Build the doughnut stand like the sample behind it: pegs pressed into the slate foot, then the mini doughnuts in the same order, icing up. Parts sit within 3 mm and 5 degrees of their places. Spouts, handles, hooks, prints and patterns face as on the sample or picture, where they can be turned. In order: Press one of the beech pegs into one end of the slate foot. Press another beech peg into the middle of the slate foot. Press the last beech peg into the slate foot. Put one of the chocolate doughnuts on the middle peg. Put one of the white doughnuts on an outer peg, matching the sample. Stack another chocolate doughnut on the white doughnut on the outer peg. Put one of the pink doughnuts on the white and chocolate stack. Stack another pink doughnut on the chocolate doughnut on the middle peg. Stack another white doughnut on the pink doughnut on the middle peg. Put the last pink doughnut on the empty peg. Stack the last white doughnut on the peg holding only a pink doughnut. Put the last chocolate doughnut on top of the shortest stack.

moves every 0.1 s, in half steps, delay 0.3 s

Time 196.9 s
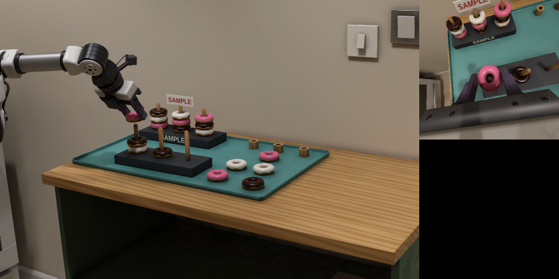C517 R446623713535579551582500443048e336582696

R500548500
R497536501
R497520501
R500508500500500500520
hold
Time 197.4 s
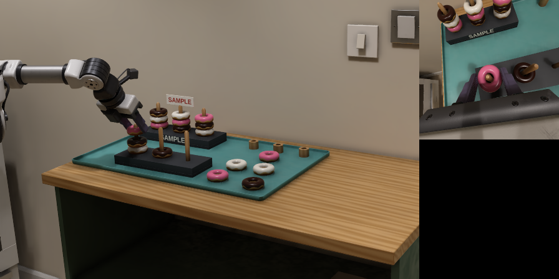C517 R446633713535579551582500443048e336588697

hold
hold
hold
hold
hold
